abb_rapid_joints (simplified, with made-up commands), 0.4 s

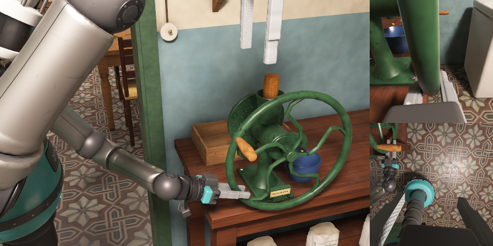R joints 143 6 -137 40 -30 111 -157, 443 -108 583, 0 0 -100, 0 -100 0, 80. L joints 22 29 -56 94 -36 -53 85, 534 116 103, 94 4 -33, 6 -100 2, 21. Torso joints 330. Camera 195 -621 743, 21 86 -46, 97 -25 -3
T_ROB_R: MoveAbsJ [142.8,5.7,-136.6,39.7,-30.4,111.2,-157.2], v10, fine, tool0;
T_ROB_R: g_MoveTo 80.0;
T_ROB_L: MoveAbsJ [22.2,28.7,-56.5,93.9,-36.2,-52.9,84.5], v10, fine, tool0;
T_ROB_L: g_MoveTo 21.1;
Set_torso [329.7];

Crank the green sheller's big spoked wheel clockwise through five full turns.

T_ROB_R: MoveAbsJ [143.5,6.2,-136.5,41.4,-30.3,110.5,-156.7], v20, fine, tool0;
T_ROB_L: MoveAbsJ [28.2,34.9,-53.0,119.2,-13.0,-74.9,64.8], v300, fine, tool0;
T_ROB_L: g_MoveTo 0.0;
Set_torso [330.6];
